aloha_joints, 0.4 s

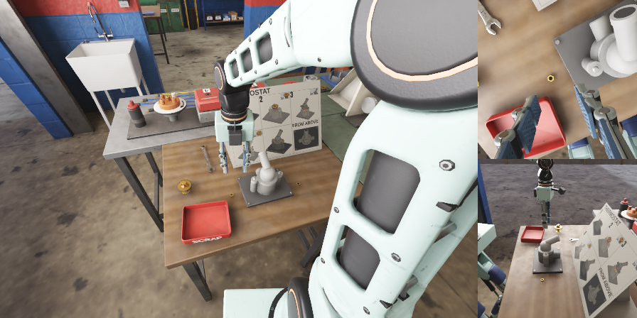R joints 4 9 26 112 -5 59 22, 412 137 1018, 1 0 -100, 4 -100 0, 48. Torso joints 320. Base. Camera 1 134 1459, 71 -1 -71, -2 -100 0
[0.072, 0.160, 0.460, 1.959, -0.086, 1.036, 0.384, 0.35, 0.320, 0.000, 0.000, 0.000]

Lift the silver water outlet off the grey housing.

[0.204, 0.199, 0.394, 1.784, -0.081, 1.181, 0.007, 0.35, 0.320, 0.000, 0.000, 0.000]
